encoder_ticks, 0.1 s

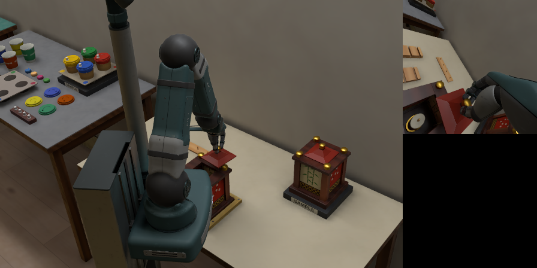R joints -80 23 134 -14 -1, 125 450 256, 1 0 -100, 16 99 0, 13, tips 14 32 124, 24 59 126, 6 60 125. Torso joints 753. Base. Camera 352 -967 1361, -16 79 -59, 99 15 -7
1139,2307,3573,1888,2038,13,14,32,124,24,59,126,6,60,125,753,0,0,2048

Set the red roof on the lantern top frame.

1084,2302,3624,1845,2044,0,15,42,121,23,55,124,6,56,124,753,0,0,2048
